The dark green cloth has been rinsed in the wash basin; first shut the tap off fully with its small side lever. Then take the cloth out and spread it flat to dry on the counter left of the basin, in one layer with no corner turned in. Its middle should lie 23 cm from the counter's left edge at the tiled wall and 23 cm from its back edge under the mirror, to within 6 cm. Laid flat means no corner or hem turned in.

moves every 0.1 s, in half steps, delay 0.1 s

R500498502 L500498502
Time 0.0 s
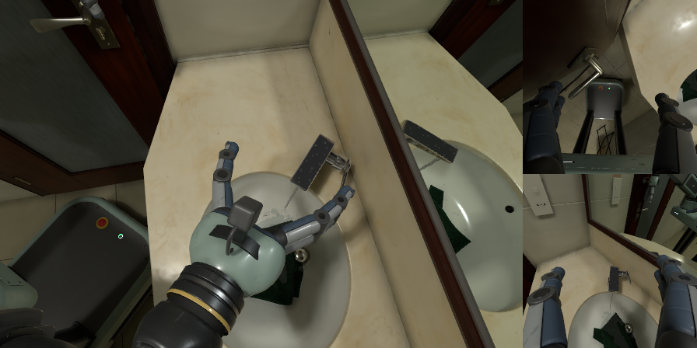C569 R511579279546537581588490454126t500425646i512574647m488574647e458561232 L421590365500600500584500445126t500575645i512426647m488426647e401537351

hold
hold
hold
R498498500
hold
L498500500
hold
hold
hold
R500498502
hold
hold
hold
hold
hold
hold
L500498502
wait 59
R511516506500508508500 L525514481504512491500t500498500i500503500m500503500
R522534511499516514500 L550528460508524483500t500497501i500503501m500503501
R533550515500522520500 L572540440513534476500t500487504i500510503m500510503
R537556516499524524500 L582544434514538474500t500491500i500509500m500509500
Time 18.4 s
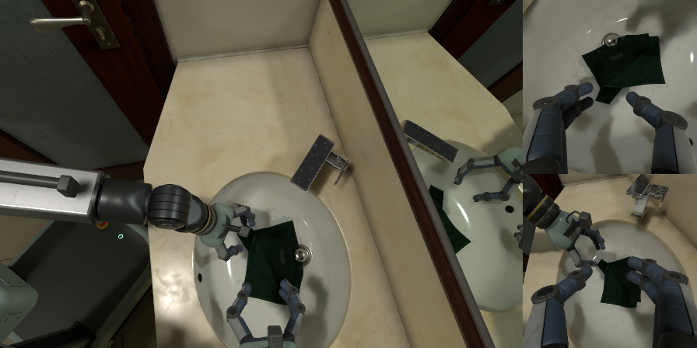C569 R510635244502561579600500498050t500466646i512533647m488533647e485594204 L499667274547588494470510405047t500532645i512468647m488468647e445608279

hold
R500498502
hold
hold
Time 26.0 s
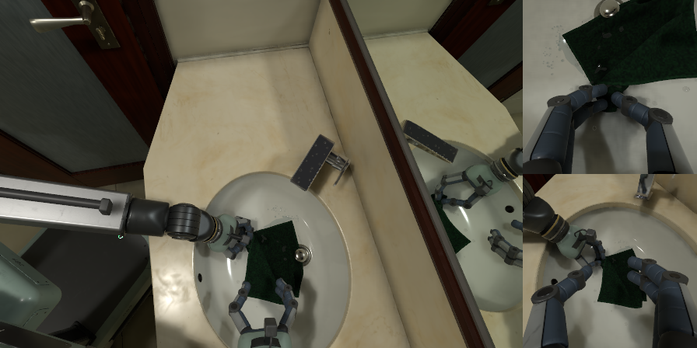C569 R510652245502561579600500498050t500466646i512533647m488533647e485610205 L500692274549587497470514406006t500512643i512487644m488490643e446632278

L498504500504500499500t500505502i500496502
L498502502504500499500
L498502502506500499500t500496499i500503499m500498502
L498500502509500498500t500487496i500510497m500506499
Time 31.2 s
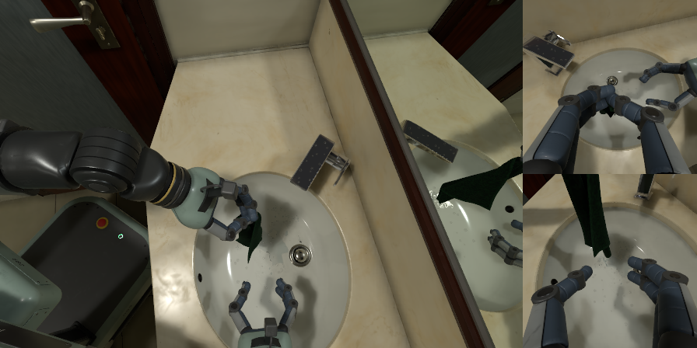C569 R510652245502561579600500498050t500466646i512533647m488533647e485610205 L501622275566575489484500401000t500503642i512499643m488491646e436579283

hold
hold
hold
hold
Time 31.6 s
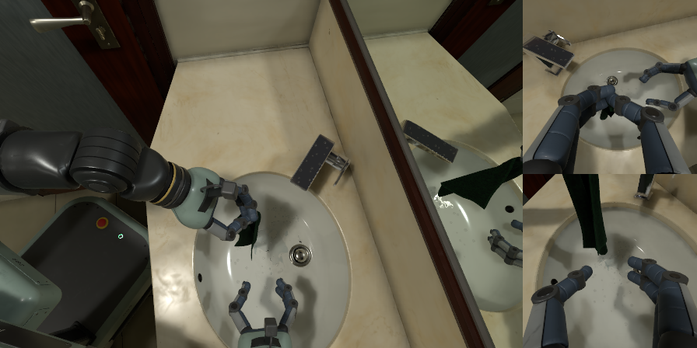C569 R510652245502561579600500498050t500466646i512533647m488533647e485610205 L501622275566575489484500401000t500503642i512499643m488491646e436579283

hold
hold
hold
hold
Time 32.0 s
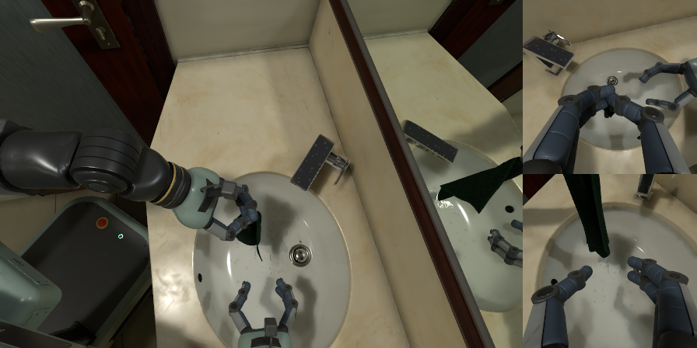C569 R510652245502561579600500498050t500466646i512533647m488533647e485610205 L501622275566575489484500401000t500503642i512499643m488491646e436579283

hold
hold
hold
hold
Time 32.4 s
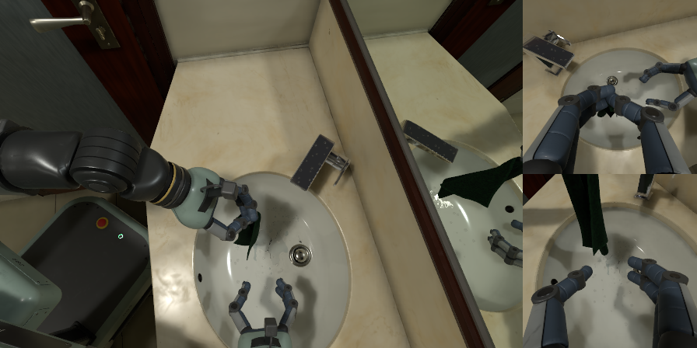C569 R510652245502561579600500498050t500466646i512533647m488533647e485610205 L501622275566575489484500401000t500503642i512499643m488491646e436579283

hold
hold
hold
hold
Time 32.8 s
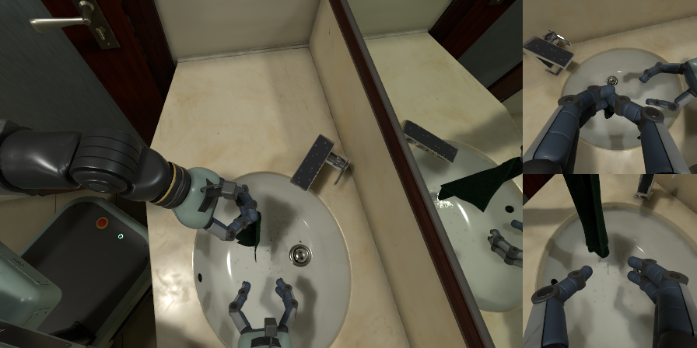C569 R510652245502561579600500498050t500466646i512533647m488533647e485610205 L501622275566575489484500401000t500503642i512499643m488491646e436579283

hold
hold
hold
hold
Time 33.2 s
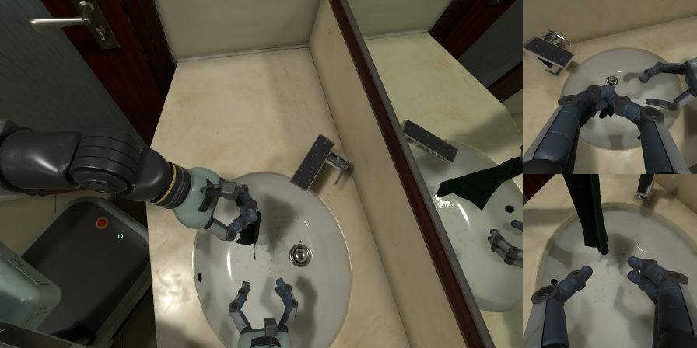C569 R510652245502561579600500498050t500466646i512533647m488533647e485610205 L501622275566575489484500401000t500503642i512499643m488491646e436579283

hold
hold
hold
hold
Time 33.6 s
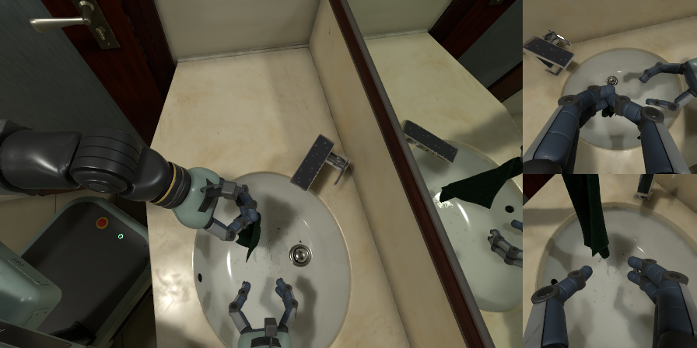C569 R510652245502561579600500498050t500466646i512533647m488533647e485610205 L501622275566575489484500401000t500503642i512499643m488491646e436579283

hold
hold
hold
hold
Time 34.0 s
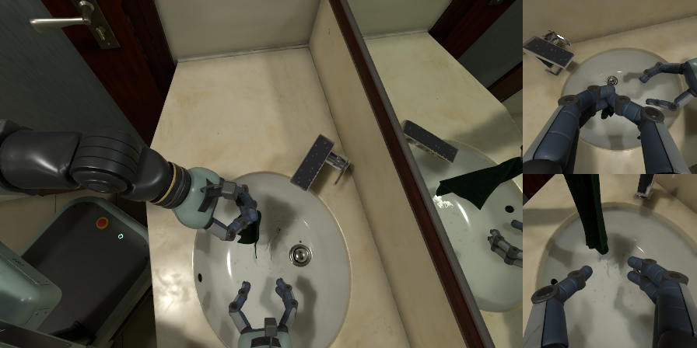C569 R510652245502561579600500498050t500466646i512533647m488533647e485610205 L501622275566575489484500401000t500503642i512499643m488491646e436579283

hold
hold
hold
hold
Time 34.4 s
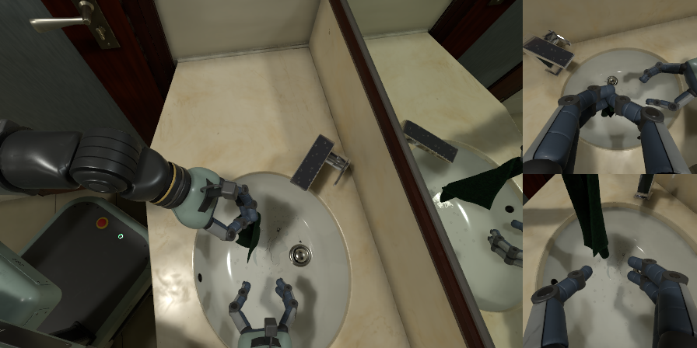C569 R510652245502561579600500498050t500466646i512533647m488533647e485610205 L501622275566575489484500401000t500503642i512499643m488491646e436579283

hold
hold
hold
hold
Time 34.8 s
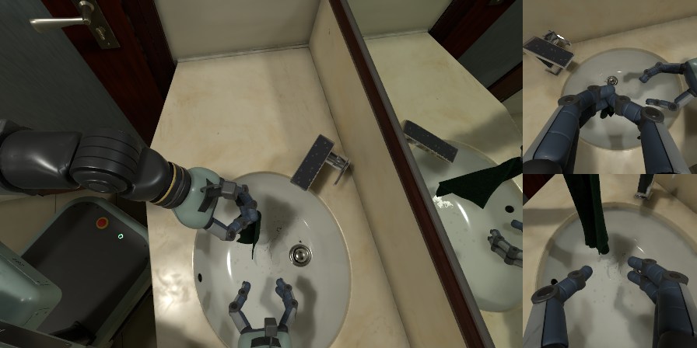C569 R510652245502561579600500498050t500466646i512533647m488533647e485610205 L501622275566575489484500401000t500503642i512499643m488491646e436579283

hold
hold
hold
hold
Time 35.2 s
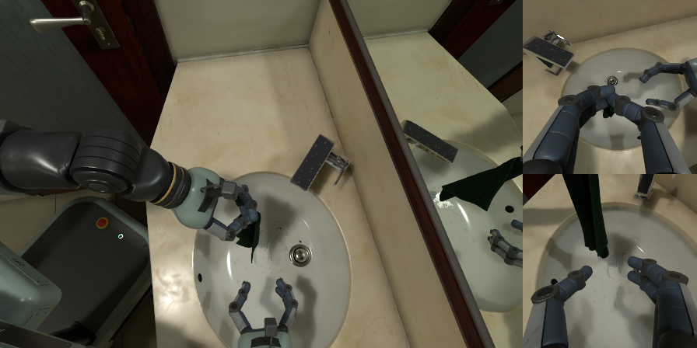C569 R510652245502561579600500498050t500466646i512533647m488533647e485610205 L501622275566575489484500401000t500503642i512499643m488491646e436579283

hold
hold
hold
hold
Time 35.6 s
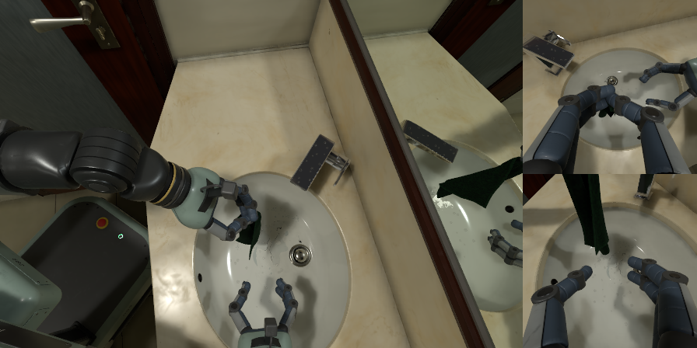C569 R510652245502561579600500498050t500466646i512533647m488533647e485610205 L501622275566575489484500401000t500503642i512499643m488491646e436579283

hold
hold
hold
hold
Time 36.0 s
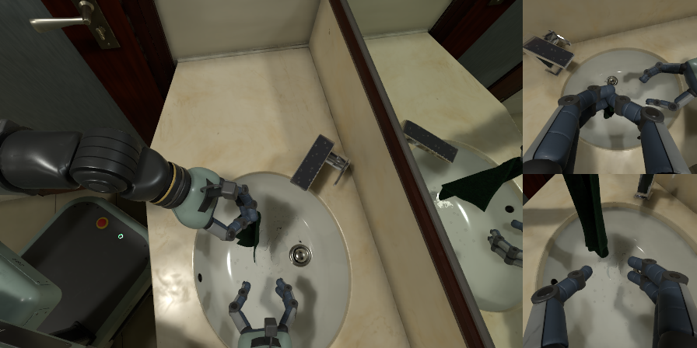C569 R510652245502561579600500498050t500466646i512533647m488533647e485610205 L501622275566575489484500401000t500503642i512499643m488491646e436579283

hold
hold
hold
hold
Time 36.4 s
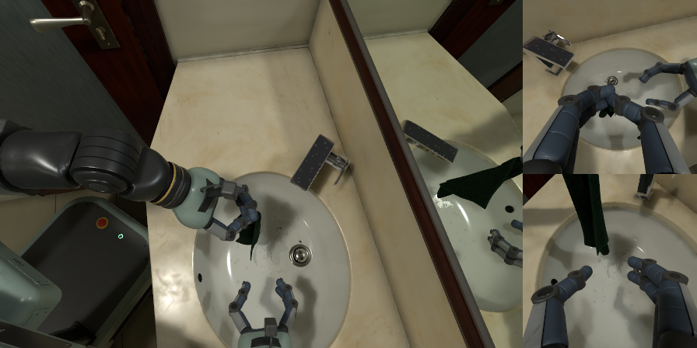C569 R510652245502561579600500498050t500466646i512533647m488533647e485610205 L501622275566575489484500401000t500503642i512499643m488491646e436579283

hold
hold
hold
hold
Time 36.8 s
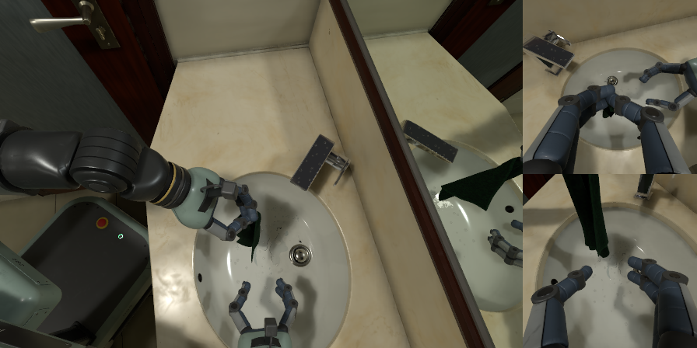C569 R510652245502561579600500498050t500466646i512533647m488533647e485610205 L501622275566575489484500401000t500503642i512499643m488491646e436579283

hold
hold
hold
hold
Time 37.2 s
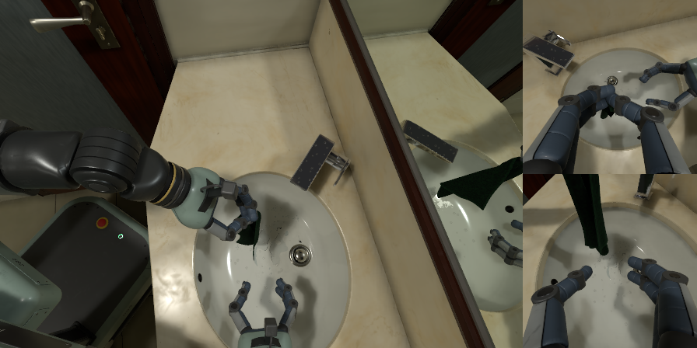C569 R510652245502561579600500498050t500466646i512533647m488533647e485610205 L501622275566575489484500401000t500503642i512499643m488491646e436579283

hold
hold
hold
hold
